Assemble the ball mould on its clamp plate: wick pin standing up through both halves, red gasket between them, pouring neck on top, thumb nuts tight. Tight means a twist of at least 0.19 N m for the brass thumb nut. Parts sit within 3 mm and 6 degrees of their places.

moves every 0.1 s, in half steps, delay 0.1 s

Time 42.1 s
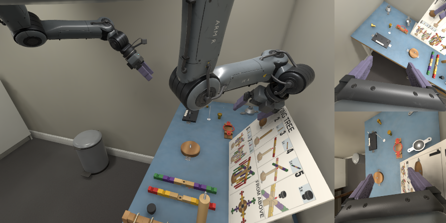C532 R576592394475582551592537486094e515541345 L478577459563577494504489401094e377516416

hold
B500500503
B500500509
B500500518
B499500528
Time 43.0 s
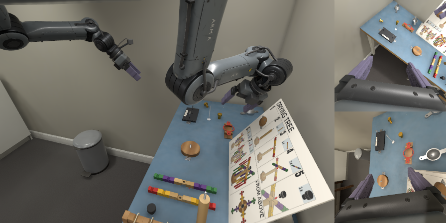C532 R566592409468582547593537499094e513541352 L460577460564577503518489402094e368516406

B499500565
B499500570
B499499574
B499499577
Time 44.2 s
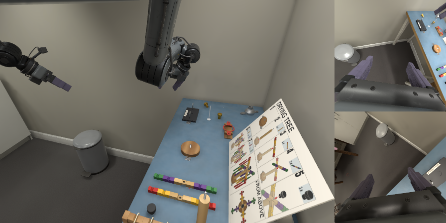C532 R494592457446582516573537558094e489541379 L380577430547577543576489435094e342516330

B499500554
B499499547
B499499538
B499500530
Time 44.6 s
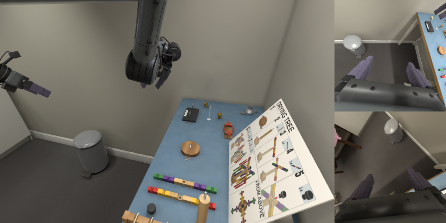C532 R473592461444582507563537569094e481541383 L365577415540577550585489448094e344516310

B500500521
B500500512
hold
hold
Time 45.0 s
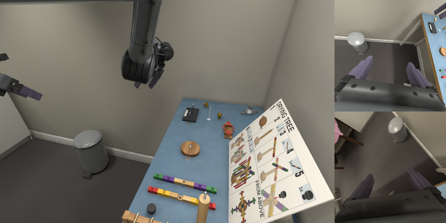C532 R466592461443582504559537572094e477541384 L360577410537577552588489453094e346516301

hold
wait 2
E495498
E476493
E445483
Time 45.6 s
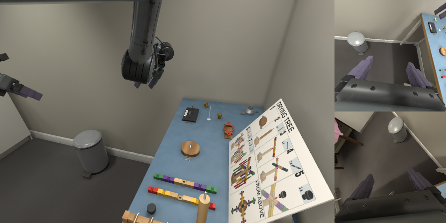C532 R466592461443582504559537572094e477541384 L361577410537577552588489453094e346516301

E411473
E384464
E369460
E369460
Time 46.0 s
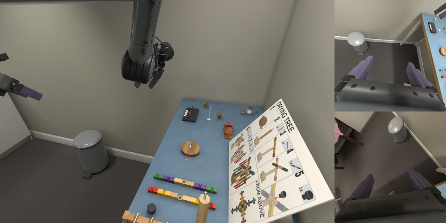C532 R466592461443582504559537572094e477541384 L361577410537577552588489453094e346516301

E383464
E410472
E446483
hold
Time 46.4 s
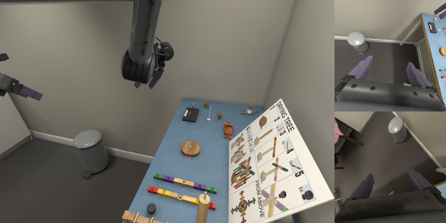C532 R466592461443582504559537572094e477541384 L361577410537577552588489453094e346516301

hold
hold
hold
hold
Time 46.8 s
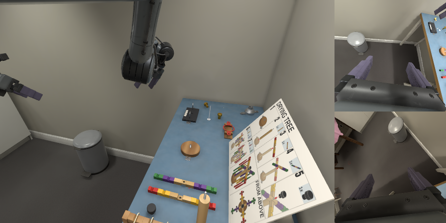C532 R466592461443582504559537572094e477541384 L361577410537577552588489453094e346516301

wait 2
R500508500e500508500 L500508500e500508500
R500522500e500522500 L500522500e500522500
R500538500e498534501 L502538499e500536500
R500548500e493538504 L500548500e501542502
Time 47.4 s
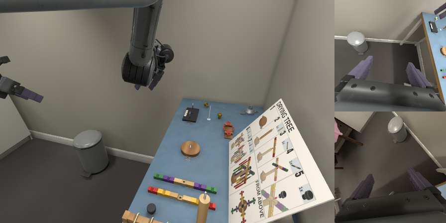C532 R466595461443582504559537572094e477543384 L360581410537577552588489453094e346518301

R500550500e490538504 L500550500e501544502
R500544500e497540500 L500542500e500542500
R500540500e502542499 L500540500e500542500
R502540499e502542499 L500540500e500540500
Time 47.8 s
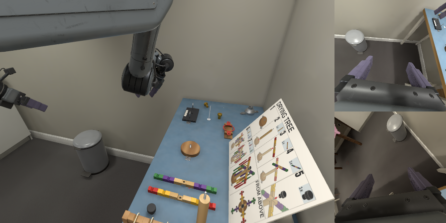C532 R466606461443582504559537572094e475551385 L361591410537577552588489453094e346527301

R500540500e502540499 L500540500e500540500
R500540500e502540499 L500538500e500540500
R500538500e503542500 L500538500e500540500
R500530500e509542495 L500530500e497538500
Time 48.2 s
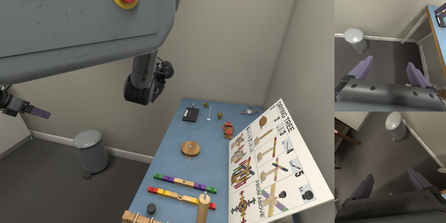C532 R466615461443582504559537572094e475561385 L360600410537577552588489453094e346536301

R500516500e510532494 L500516500e497526500
R500504500
hold
hold
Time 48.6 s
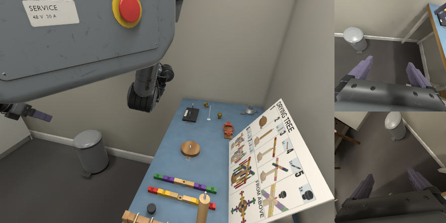C532 R466618461443582504559537572094e477567384 L361603410537577552588489453094e346542301

hold
R503498500
R513488499502504499500e505502490
R530478501503508497460e505502482
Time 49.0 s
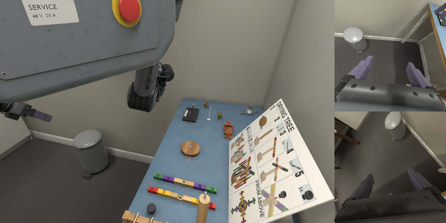C532 R467617461443582504559537572094e477567384 L360603410537577552588489453094e346542301

R551480501505512496460e506502479
R569486500505518493460e510504484
R581492501506520492500
R586496501506522492461
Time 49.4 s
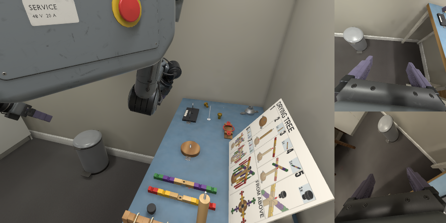C532 R479613461448584513568532566082e479568380 L361603410537577552588489453094e346542301

R591500500506524492500e500500500
R595502499508524491500e489498509
R596502501506524489500e483494517
R602502501506526489500e480492528
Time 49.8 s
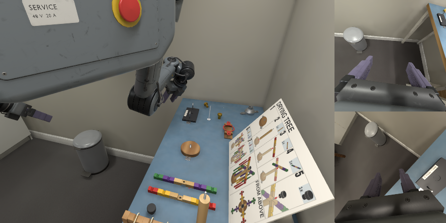C532 R500613460457586527581524554050e479568380 L360603410537577552588489453094e346542301

R603504500505526488500e472490541
R603506500505526488500e478490548
R603506500505526488500e492492555
R603504500504526489500e505492560
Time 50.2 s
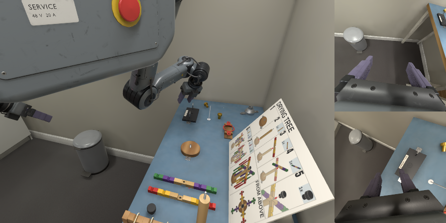C532 R523614460471588538592514537050e475566389 L360603410537577552588489453094e346542301

R602506498502526487500e510486569
R601508500504524486500e512480580
R594510501502524487500e513474587
R584512498502522490500e513468587
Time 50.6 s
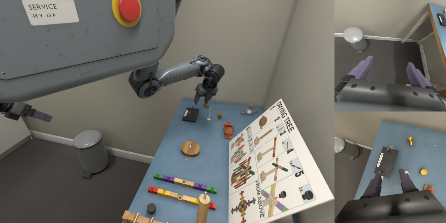C532 R545616459487589544598505519050e477563404 L360603410537577552588489453094e346542301

R560514498502516493500e508466573
R534514499500508494500e505472551
R517510498499504496500e502482530
R508504501
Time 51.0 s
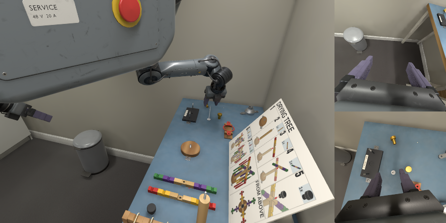C532 R557619459495589546600501509050e480556420 L360603410537577552588489453094e346542301

hold
R501500502
hold
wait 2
R502518499500502500500
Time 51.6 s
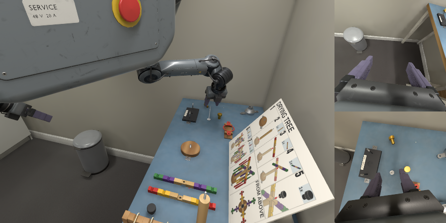C532 R558619459496589546600500508050e480555422 L361603410537577552588489453094e346542301

R502538499
R500546503
R498546501
R500540500
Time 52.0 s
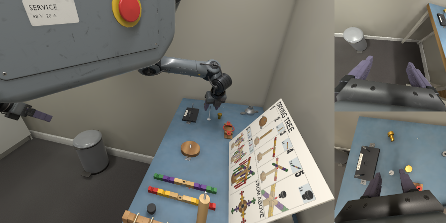C532 R558627459496589546600500508050e480550429 L361603410537577552588489453094e346542301

R500534500
R500532500
R500530500
R500528500
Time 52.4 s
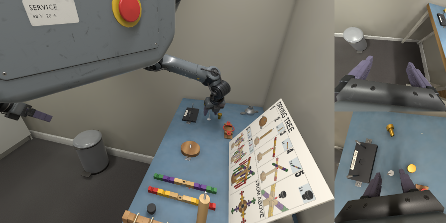C532 R558635459496589546600500508050e483547434 L361603410537577552588489453094e346542301

R500524500
R500514500
R500504500
hold
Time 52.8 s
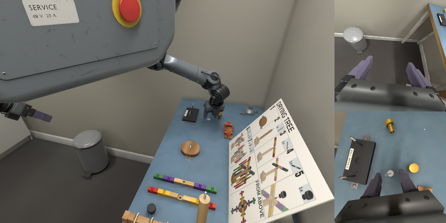C532 R558639459497589546600500508050e485546436 L361603410537577552588489453094e346542301

R502500499500500500460
R500500500500500500460
R500500500500500500460
hold
R500500500500500500460
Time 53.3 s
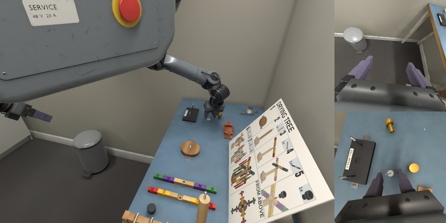C532 R558639459497589546600500508035e485546436 L361603410537577552588489453094e346542301

R500500500500500500473
hold
hold
hold
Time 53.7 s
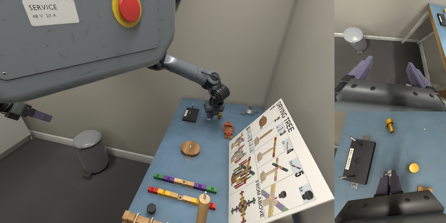C532 R558639459497589546600500508003e485546436 L361603410537577552588489453094e346542301

hold
hold
hold
R496480501500502500500
R490460504500504500500
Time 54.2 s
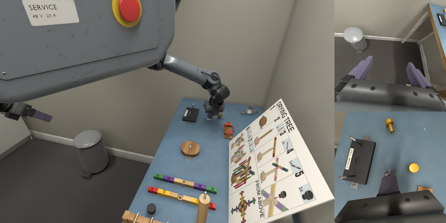C532 R558639459497589546600500508002e485546436 L361603410537577552588489453094e346542301

R474452512500512500500
R457452521500522500500
R441458530500528500500
R435466533500530500500
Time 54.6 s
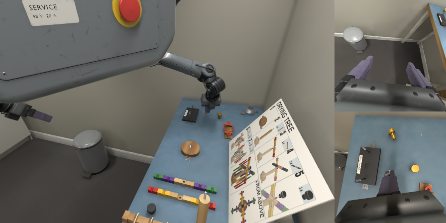C532 R552629461501589546600500498002e476540438 L361603409537577552588489453094e346542301

R433474532500532500500
R434482531500532500500e441414517
R446500526500526500500e445454492
R462518515500518500500e462490480
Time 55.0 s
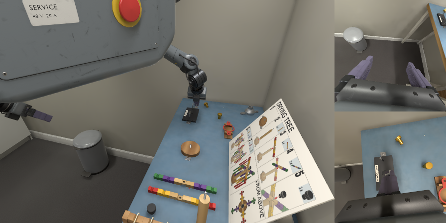C532 R538623469512589545597500474002e462519446 L361603410537577552588489453094e346542301

R481528509500510500500e476516476
R494530502e488532474
R500528500e493534477
R500522500e497528481
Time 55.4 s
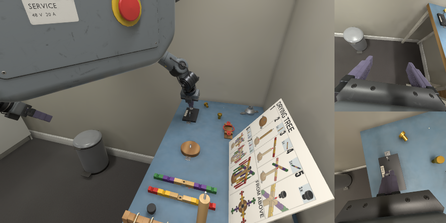C532 R533628471516589543594500465002e456521441 L361603410537577552588489453094e346542301

R500514500e495518486
R500508500e495514486
Re492514485
hold
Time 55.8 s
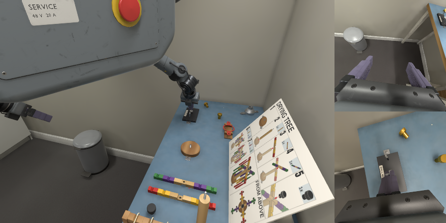C532 R533632471516589543594500466002e455526438 L360603410537577552588489453094e346542301

Re492512485
hold
hold
Re498504494
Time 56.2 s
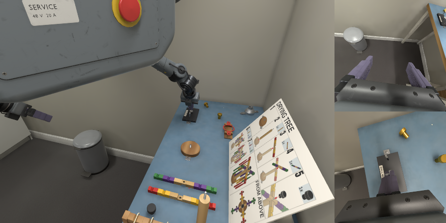C532 R533632471516589543594500466002e454529435 L360603410537577552588489453094e346542301

hold
hold
hold
hold
R500502500
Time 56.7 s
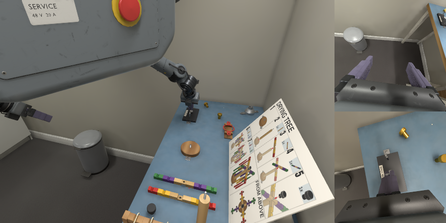C532 R533632471516589543594500466002e453529434 L361603410537577552588489453094e346542301

R500506500498500501500e498514489
R500510500e497520481
R499512498e498518483
R499510498
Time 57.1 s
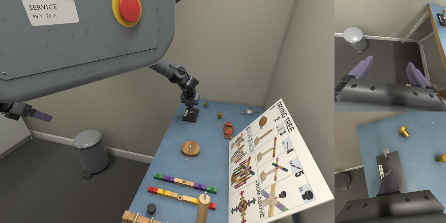C532 R533634471515589543594501466002e453532432 L361603410537577552588489453094e346542301

R500508500
R501508502
R500510500e502514487
R502510499e498520480
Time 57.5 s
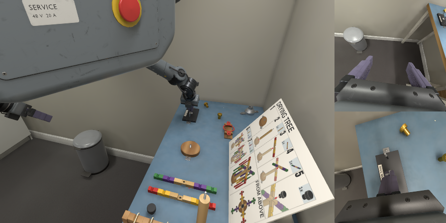C532 R533636471515589543594501465002e454533431 L361603410537577552588489453094e346542301

R499510498e500516484
R500506500e499510490
Re500504494
hold
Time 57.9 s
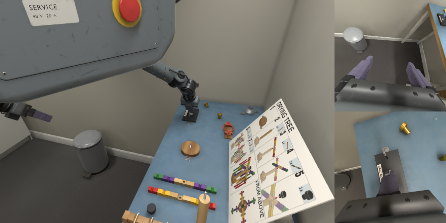C532 R533637471515589543594501466002e453537428 L361603410537577552588489453094e346542301

hold
R500500500500500500500
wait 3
R500500500500500500540
R500500500500500500540
R500500500500500500540
R500500500500500500540
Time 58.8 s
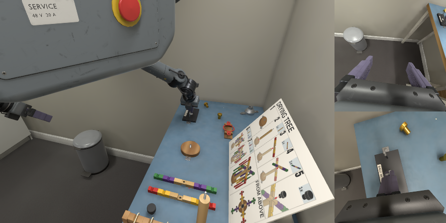C532 R533637471515589543594501466002e453537427 L361603410537577552588489453094e346542301

R500500500500500500540
R500500500500500500532
hold
hold
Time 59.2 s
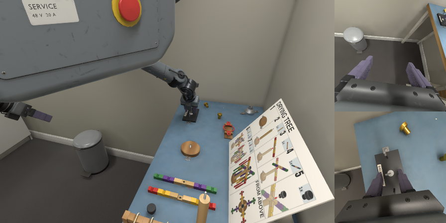C532 R533637471515589543594501466044e453537427 L361603410537577552588489453094e346542301

hold
hold
R500480500
R500458500
R500440503
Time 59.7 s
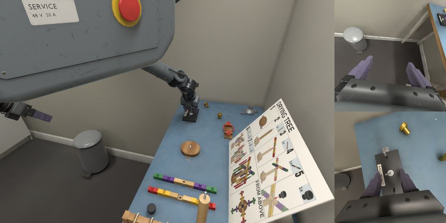C532 R533635471515589543594500466051e453536427 L361603410537577552588489453094e346542301

R498432501
R502428499498500501500
R507432496498504501500
R525454486500514500500
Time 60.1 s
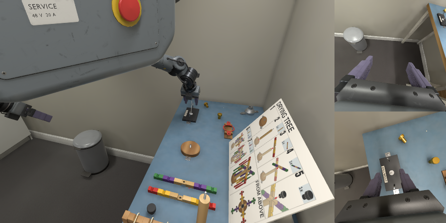C532 R533621471515589543594501466051e448532427 L360603410537577552588489453094e346542301

R541478474500522500500
R552492468500528500500
R553500467499530498523
R555506465499532498500
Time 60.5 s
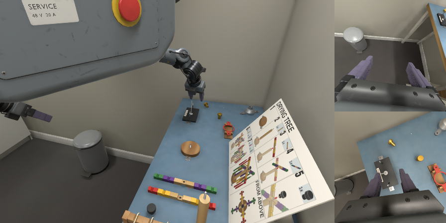C532 R541614466521589540587501452051e450530430 L361603410537577552588489453094e346542301

R558510463500532500500
R562512462500534500500
R564514460500536500500
R562514459502536499500
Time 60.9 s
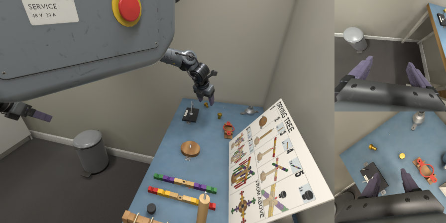C532 R553616458531589533573500431065e456531435 L361603410537577552588489453094e346542301

R564512457500536497500
R564512457499536498500
R562514459500536500500
R562514459500536500500
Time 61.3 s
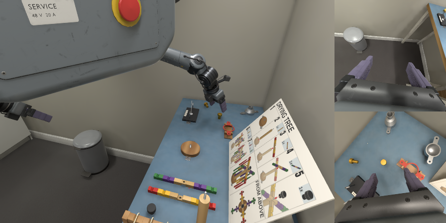C532 R567619448540589523551500414074e466533440 L360603410537577552588489453094e346542301

R561514457499536498500
R561512457499536498500e553512512
R559514459500536500500
R561514457500536500500e559516504
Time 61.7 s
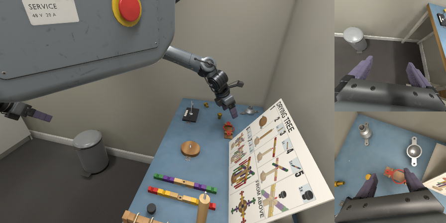C532 R581622438545589511525500403074e478535443 L361603410537577552588489453094e346542301

R561512457500536500500e553530488
R561514457499534498500e549542473
R559516459499534498500e552536478
R555518460500534500500e554532477
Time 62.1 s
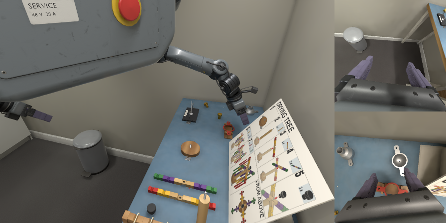C532 R594625429547589499498500400074e490541441 L361603410537577552588489453094e346542301

R549520465500530500500e550536469
R534522473500522500500e536532468
R521520484500514500500e525518480
R510512494
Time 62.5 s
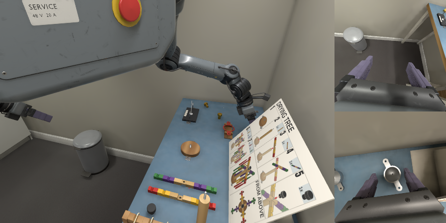C532 R605630421545588488475500403074e500548435 L361603410537577552588489453094e346542301

R506506498500502500500
R502504499500502500500
hold
R500500500
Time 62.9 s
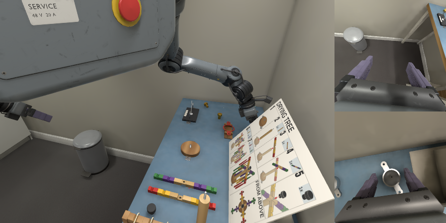C532 R607632420545588486472500404074e503549434 L361603410537577552588489453094e346542301

hold
hold
hold
R498516501500498500500
R498532501
